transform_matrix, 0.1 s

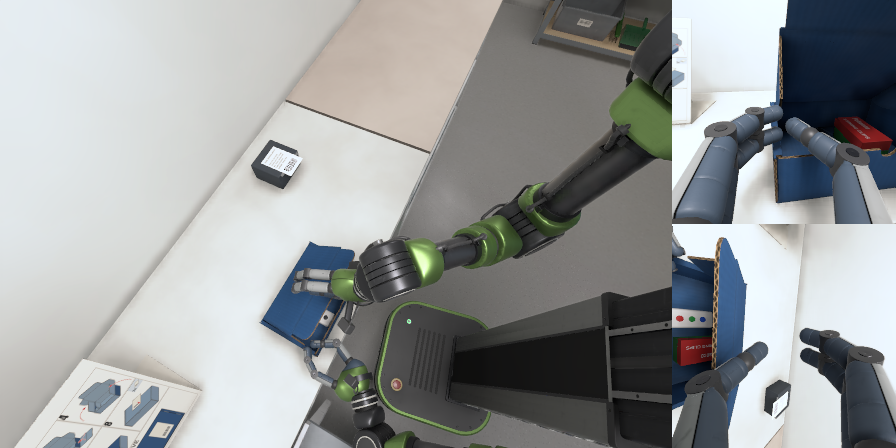R 480 16 271, 82 12 -56, 55 8 83, 32, tips 0 -25 146, 12 24 147, -12 24 147. L 453 120 103, 95 -33 1, -33 -94 -9, 2, tips 0 11 143, 12 -10 147, -12 -8 144. Base. Camera 355 138 903, 16 -39 -91, -96 -29 -4
right matrix: -0.148 0.553 0.820 0.480 0.989 0.083 0.123 0.016 0.000 0.829 -0.559 0.271; gripper: 0.032; thumb: 0.000 -0.025 0.146; index: 0.012 0.024 0.147; middle: -0.012 0.024 0.147
left matrix: -0.034 -0.325 0.945 0.453 -0.079 -0.942 -0.327 0.120 0.996 -0.086 0.006 0.103; gripper: 0.002; thumb: 0.000 0.011 0.143; index: 0.012 -0.010 0.147; middle: -0.012 -0.008 0.144
base: 0.000 0.000 0.000

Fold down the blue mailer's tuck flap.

right matrix: -0.148 0.553 0.820 0.480 0.989 0.083 0.123 0.016 0.000 0.829 -0.559 0.270; index: 0.012 0.025 0.146; middle: -0.012 0.025 0.147
left matrix: 0.035 -0.410 0.911 0.441 -0.041 -0.912 -0.409 0.114 0.999 -0.023 -0.049 0.104; gripper: 0.010; thumb: 0.000 0.015 0.145; index: 0.012 -0.014 0.147; middle: -0.012 -0.013 0.146
